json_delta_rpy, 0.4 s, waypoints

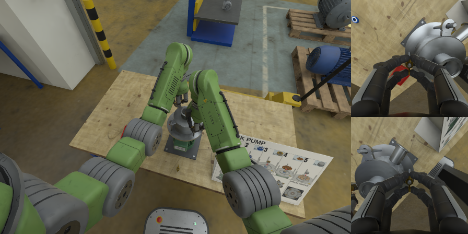R 478 -44 1032, 0 0 -100, -89 -45 0, 0, tips 19 -7 146, 18 8 147, -18 7 146, -18 -8 146. L 606 41 1032, -1 0 -100, -86 -51 1, 0, tips 19 7 146, 18 -7 146, -18 -8 146, -18 7 146. Base. Head 6 56. Camera 106 6 1643, 56 5 -83, 10 -100 0

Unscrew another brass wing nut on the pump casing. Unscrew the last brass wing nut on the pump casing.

{"right": {"position": {"x": -0.5, "y": -0.3, "z": 0.8}, "rotation": {"roll": 0.0, "pitch": 0.1, "yaw": 37.4}, "thumb": {"thumb_x": -0.1, "thumb_y": 11.8, "thumb_z": -5.8}, "index": {"index_x": 0.0, "index_y": -19.8, "index_z": -10.0}, "middle": {"middle_x": 0.0, "middle_y": -16.8, "middle_z": -8.5}, "ring": {"ring_x": 0.0, "ring_y": 18.4, "ring_z": -9.6}}, "left": {"position": {"x": -0.6, "y": 1.2, "z": 0.0}, "rotation": {"roll": 0.0, "pitch": -0.2, "yaw": 10.7}, "thumb": {"thumb_x": -0.4, "thumb_y": -11.4, "thumb_z": -5.4}, "index": {"index_x": 0.0, "index_y": 14.8, "index_z": -7.6}, "middle": {"middle_x": 0.0, "middle_y": 16.2, "middle_z": -8.1}, "ring": {"ring_x": 0.0, "ring_y": -16.4, "ring_z": -8.3}}, "base": {"forward": 0.0, "left": 0.2, "turn_left": 0.0}}
